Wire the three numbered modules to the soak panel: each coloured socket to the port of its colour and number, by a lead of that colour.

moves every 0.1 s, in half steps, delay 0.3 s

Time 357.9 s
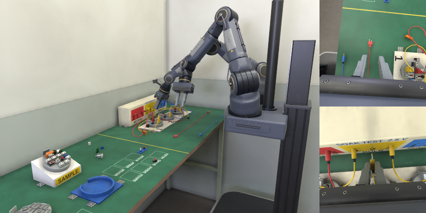C514 R490599653460589522549500587010e572499618 L523578580478589460413500549026e582466580

R502498501 L502498501
hold
hold
hold
R497498503
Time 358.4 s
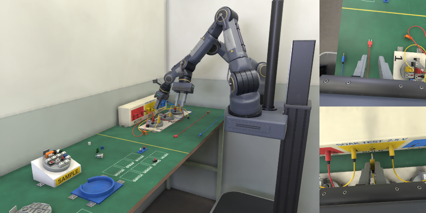C514 R490599654460589523549500587010e572499618 L523579580478589460413500549026e581466580

R491496506
R488498509
R489498511
R487498512
R484496509
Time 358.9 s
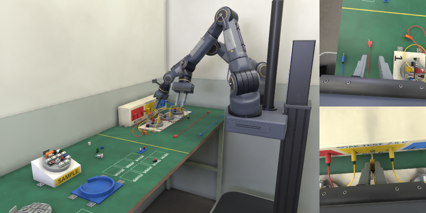C514 R488599654460589522549500587010e571499619 L523579580478589460413500549026e582466580

R482496511
R479496514
R479496514
R478496512
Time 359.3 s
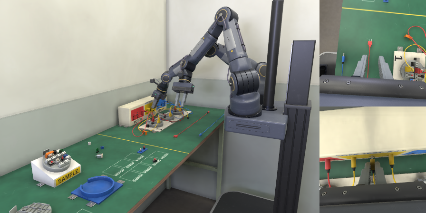C514 R485599657461589522549499587010e570502621 L523579580477589460413500549026e582466580

hold
hold
R493496506
R502498499
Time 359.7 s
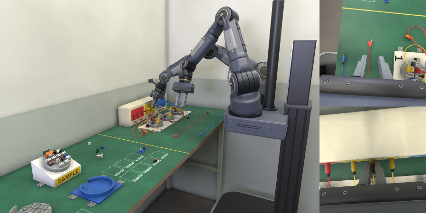C514 R484599657463590522549499587010e568504623 L523578580477589461413500549026e581466580

R506498498
hold
L504498499
hold
